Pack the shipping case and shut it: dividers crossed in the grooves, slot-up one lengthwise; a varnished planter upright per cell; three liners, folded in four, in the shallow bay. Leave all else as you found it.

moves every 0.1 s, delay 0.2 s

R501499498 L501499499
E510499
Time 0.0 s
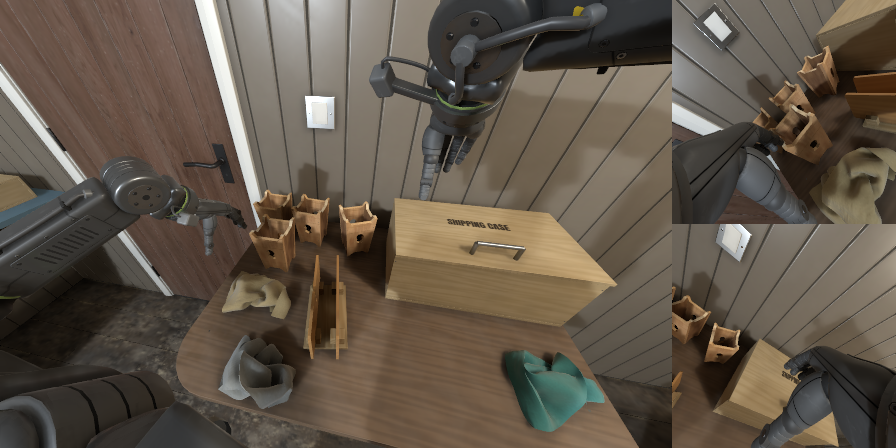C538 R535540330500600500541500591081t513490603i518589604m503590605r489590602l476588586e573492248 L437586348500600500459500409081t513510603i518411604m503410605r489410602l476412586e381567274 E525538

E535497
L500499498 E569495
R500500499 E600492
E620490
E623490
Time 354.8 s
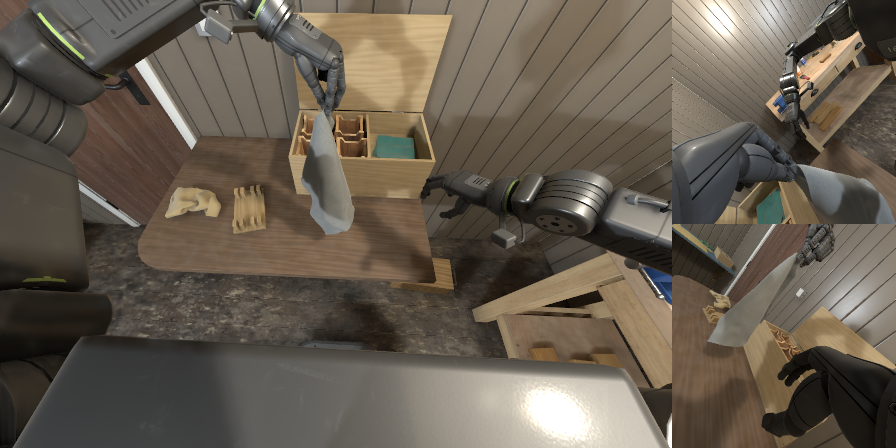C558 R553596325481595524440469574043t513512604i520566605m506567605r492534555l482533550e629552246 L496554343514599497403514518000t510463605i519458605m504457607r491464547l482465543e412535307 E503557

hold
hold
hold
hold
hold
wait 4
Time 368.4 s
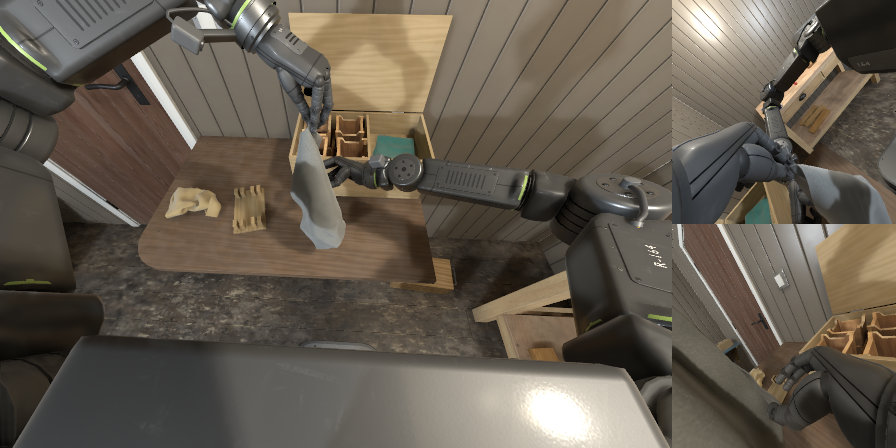C558 R489601343415540467464500593025t513522604i520559605m505559605r491534555l482533549e596567297 L491554331510599497404511525000t510463605i519459605m504457607r491464547l482465543e406536303 E503557

R498499498t500507498i499496499m500496499r500500499l500500499
Rt500499500i500499500m500500501r500500501l501500500
Rm500500501
Rr500500501l500500501
hold
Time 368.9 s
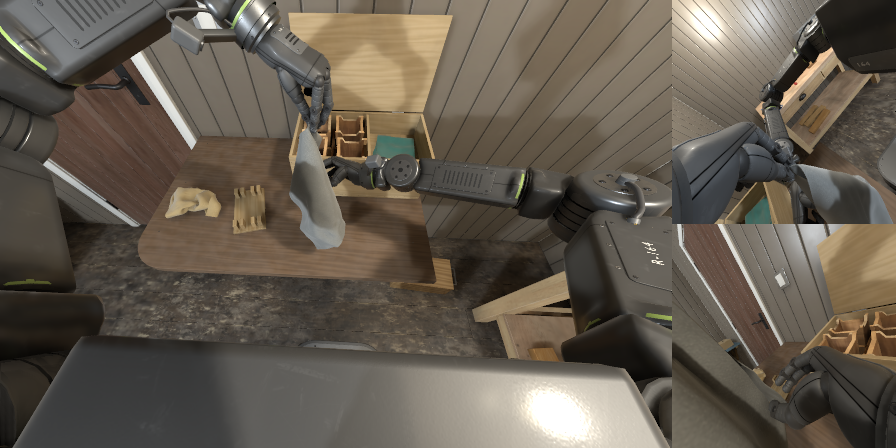C558 R488601343415540467464500593021t513524604i520557605m505557605r492534555l482533550e595566298 L491554331510599497404511525000t510463605i519459605m504457607r491464547l482465543e406536303 E503557

hold
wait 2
Rt500502500i500497500m500498500
R500500498t500504499m500497499
R500500497t500502500m500497500
Rt500501500m500498500
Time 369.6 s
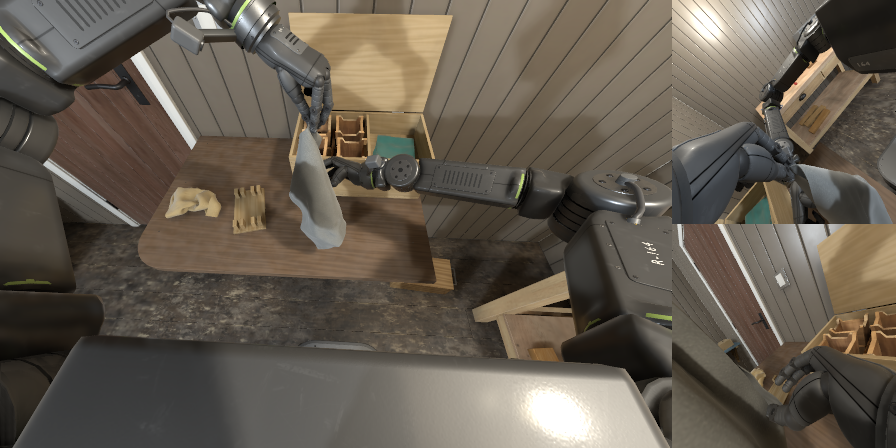C558 R488601343415540467464500593020t513523604i520556606m505556605r492534556l482533550e595566298 L491554331510599497404511525000t510463605i519459605m504457607r491464547l482465543e406536303 E503557

R500499497t500506499i500496499m500497499r500500499l501500499
R500499497t500503501i500495500m500495500r500500499l501500500
R501499496t500503501i500495500m500495500r500501500
Rt500502500i500496500m500496500r500500501
Rt500505500i500495500m500495500
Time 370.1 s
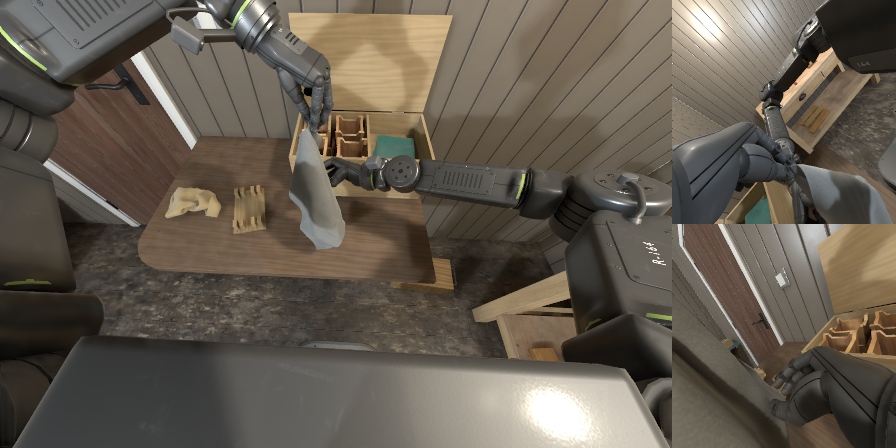C558 R488601342415540467464500593011t513527605i520551605m505550605r492534555l482533550e596566298 L491554331510599497404511525000t510463605i519459605m504457607r491464547l482465543e406536303 E503557

R501499497t500505500i500495500m500495500
Ri500495500m500495500
Rt500505500i500494500m500495500
Rt500505500i500495499m500495500
Rt500506500i500494499m500494500
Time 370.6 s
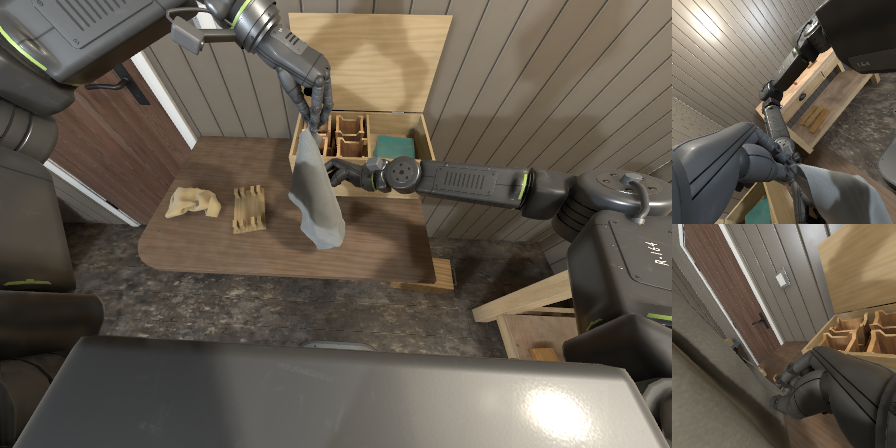C558 R488601342415540467464500593000t513532605i520544606m505544606r492534556l482533550e596566297 L491554331510599497404511525000t510463605i519459605m504457607r491464547l482465543e406536303 E503557

Rt500508499
Rt500510497i498496499m499495497r500500499
Rt501518494i496493498m499491495r500500497l500500498
Rt502525490i495489496m498488493
hold
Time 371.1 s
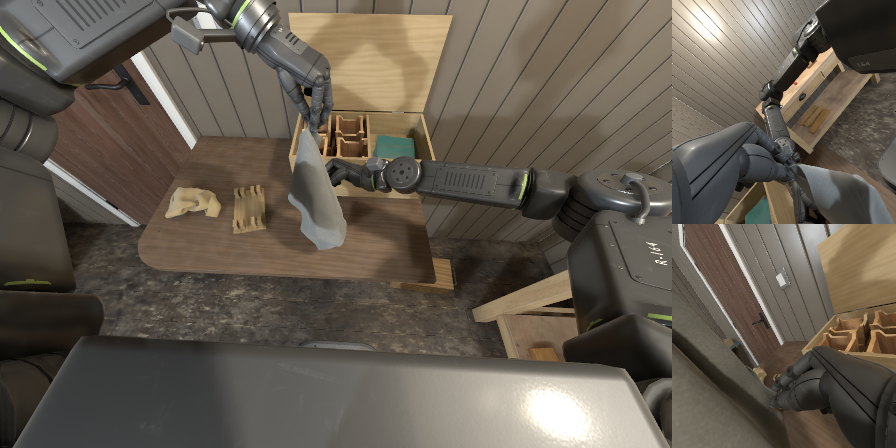C558 R488601342415540467464500593000t513533606i520542606m506542607r492534555l482533550e596566297 L491554331510599497404511525000t510463605i519459605m504457607r491464547l482465543e406536303 E503557

Rr500500498l501500498
Rr500500498
Rr500500498l501500498
Rr500500498l500500498
Rr500500498l500500498
Rr500500498l500500498
Rr500500498
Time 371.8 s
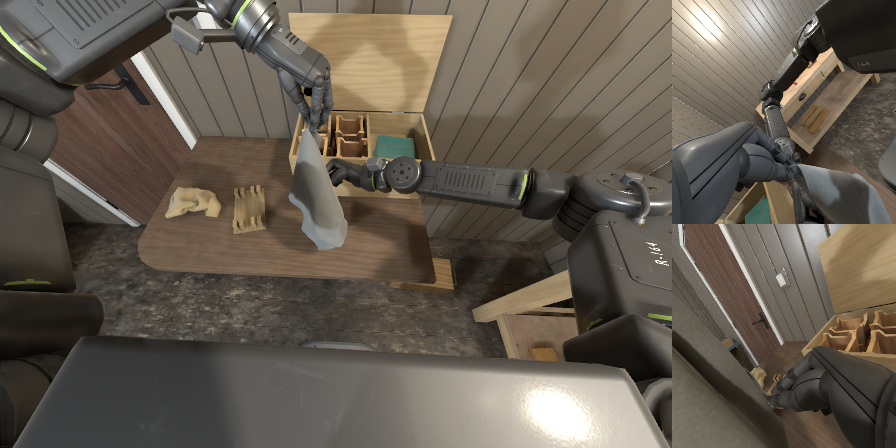C558 R488601342415540467464500593000t513533606i518541605m507541607r492533550l482533545e596566297 L491554331510599497404511525000t510463605i519459605m504457607r491464547l482465543e406536303 E503557

Rr500501498l500501499
Rl500501499
L500501498
R500499499501499499500r500501499l500501499 L500501497
R500498500 L501502497501500501500
R500498500502499499500 L501502497
R500498500502499498500r499501499 L501502496
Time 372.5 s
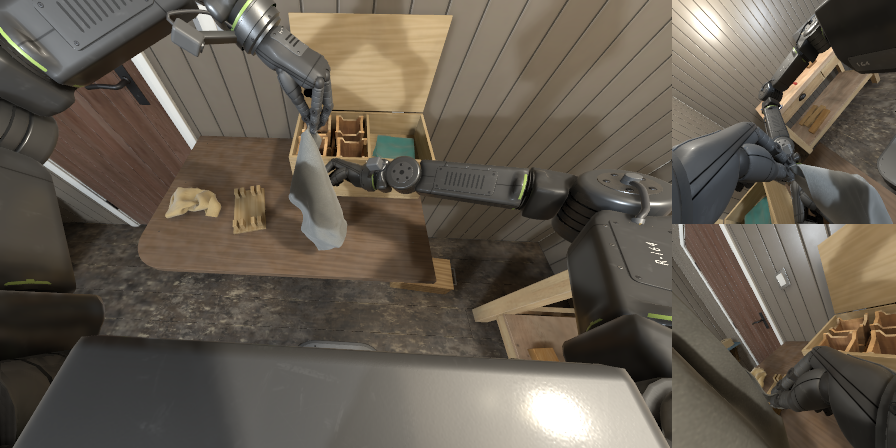C558 R488601342415541467463500593000t513533606i518541605m507541607r492535548l482535543e596566297 L491554331510599497404510525000t510463605i519459605m504457607r491464547l482465543e406536303 E503557

R501498500503498498500 L501502496
R501497501504497497500 L501502495500501500500
R501497503506496496500r500501500 L502502494
R501497504507495495500 L502502494501501500500
R502496505508494494500 L502503493
